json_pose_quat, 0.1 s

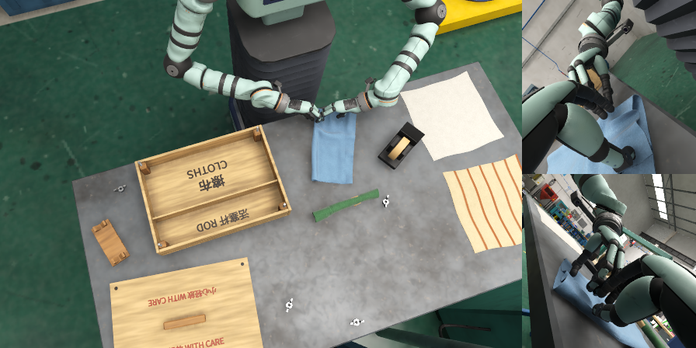R 344 5 882, 37 50 -79, 46 64 62, 8, tips 13 29 104, 18 50 105, 3 50 105. L 350 64 873, -4 -33 -94, 12 93 -34, 50, tips 13 -7 103, 18 -70 106, 4 -70 105. Base. Camera 849 -361 2091, -29 10 -95, 31 95 1
{"right": {"position": [0.344, 0.005, 0.882], "rotation": [0.104, 0.290, 0.900, 0.309], "gripper": 0.008, "thumb": [0.013, 0.029, 0.104], "index": [0.018, 0.050, 0.105], "middle": [0.003, 0.050, 0.105]}, "left": {"position": [0.350, 0.064, 0.873], "rotation": [0.010, -0.061, -0.983, 0.170], "gripper": 0.050, "thumb": [0.013, -0.007, 0.103], "index": [0.018, -0.070, 0.106], "middle": [0.004, -0.070, 0.105]}, "base": [0.000, 0.000, 0.000]}

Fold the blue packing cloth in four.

{"right": {"position": [0.349, 0.014, 0.881], "rotation": [0.104, 0.291, 0.900, 0.309], "gripper": 0.009, "thumb": [0.012, 0.029, 0.104]}, "left": {"position": [0.350, 0.065, 0.865], "rotation": [0.012, -0.061, -0.982, 0.177], "gripper": 0.063, "thumb": [0.013, 0.005, 0.101], "index": [0.018, -0.071, 0.106], "middle": [0.004, -0.071, 0.105]}}
